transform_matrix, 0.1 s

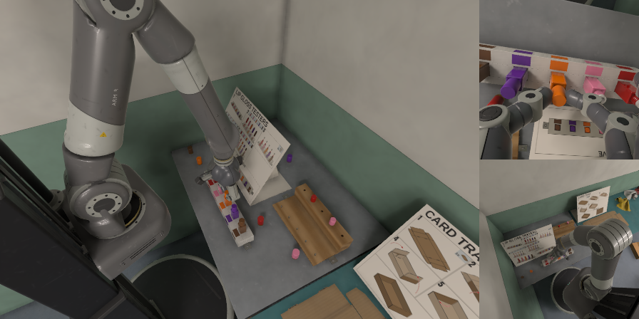R 382 -47 105, 2 5 -100, 22 97 6, 13, tips 0 -20 175, 30 99 175, 0 17 177, -30 99 175. Base. Camera 47 -483 831, 47 51 -72, 71 -70 -3
matrix: -0.975 0.223 0.021 0.382 0.224 0.973 0.052 -0.047 -0.009 0.056 -0.998 0.105; gripper: 0.013; thumb: 0.000 -0.020 0.175; index: 0.030 0.099 0.175; middle: 0.000 0.017 0.177; ring: -0.030 0.099 0.175
base: 0.000 0.000 0.000

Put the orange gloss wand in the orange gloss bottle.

matrix: -0.767 0.640 0.043 0.381 0.642 0.766 0.037 -0.047 -0.009 0.056 -0.998 0.103; gripper: 0.000; thumb: 0.000 -0.011 0.172; middle: 0.000 0.005 0.173
